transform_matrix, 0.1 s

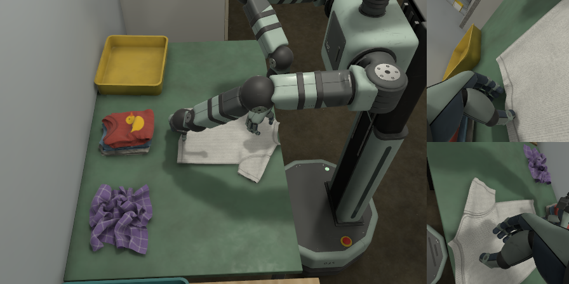R 310 46 860, -27 -15 -95, 84 44 -31, 41, tips 13 12 105, 18 66 106, 3 67 105, -11 66 102. L 583 6 800, 1 0 -100, -29 96 0, 36, tips 13 -15 105, 17 -63 106, 4 -63 105, -11 -64 102. Base. Camera 515 934 1920, -3 -62 -79, -100 5 -1
right matrix: -0.467 0.843 -0.265 0.310 0.884 0.442 -0.151 0.046 -0.010 -0.305 -0.952 0.860; gripper: 0.041; thumb: 0.013 0.012 0.105; index: 0.018 0.066 0.106; middle: 0.003 0.067 0.105; ring: -0.011 0.066 0.102
left matrix: -0.957 -0.291 0.007 0.583 -0.291 0.957 -0.003 0.006 -0.006 -0.004 -1.000 0.800; gripper: 0.036; thumb: 0.013 -0.015 0.105; index: 0.017 -0.063 0.106; middle: 0.004 -0.063 0.105; ring: -0.011 -0.064 0.102
base: 0.000 0.000 0.000

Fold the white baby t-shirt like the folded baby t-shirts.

right matrix: -0.564 0.800 -0.206 0.319 0.826 0.542 -0.155 0.067 -0.012 -0.257 -0.966 0.861; gripper: 0.034; thumb: 0.013 0.016 0.105; index: 0.018 0.061 0.106; middle: 0.003 0.062 0.105; ring: -0.011 0.061 0.102
left matrix: -0.964 -0.266 0.006 0.583 -0.266 0.964 -0.003 0.008 -0.005 -0.005 -1.000 0.813; gripper: 0.028; thumb: 0.012 -0.018 0.104; index: 0.017 -0.057 0.106; middle: 0.004 -0.058 0.105; ring: -0.011 -0.059 0.102
